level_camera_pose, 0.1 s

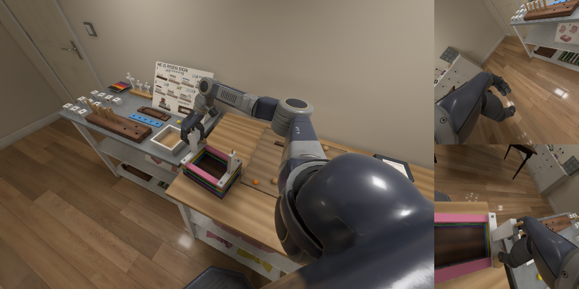R -94 504 512, 15 99 0, -93 15 -32, 37, tips 15 21 124, 24 72 125, 6 73 125, -10 41 66, -21 39 59. L -537 399 -21, 0 100 0, 70 0 -72, 32, tips 15 -23 124, 23 -70 125, 7 -70 125, -10 -40 66, -22 -39 59. Base. Head -34 46. Camera 650, 0 72 69, 100 0 0
R477626378515599500407515468037t500500500i500500500m500500500r500500500l500500500 L366600245500600500570500428032t500500500i500500500m500500500r500500500l500500500 B500500500 E500500

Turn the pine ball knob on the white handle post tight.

R477626380515599500405515471037 Ll501500499
